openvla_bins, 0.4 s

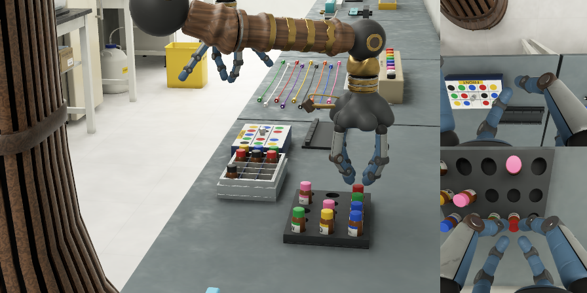R 290 57 1534, 2 95 31, 84 -18 51, 29, tips 0 -24 179, 24 0 179, 0 24 179, -24 0 179. L 21 -201 2076, 3 95 31, -53 -25 81, 12, tips 0 16 179, 146 0 158, 0 -16 179, -146 0 158. Camera 625, -2 -95 -31

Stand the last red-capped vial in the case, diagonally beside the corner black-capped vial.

128 143 133 129 132 129 38 128 128 128 128 128 128 128 128 128 128 128 128 128 128 128 128 128 128 15 128 128 128 128 128 128 128 128 128 128 128 128
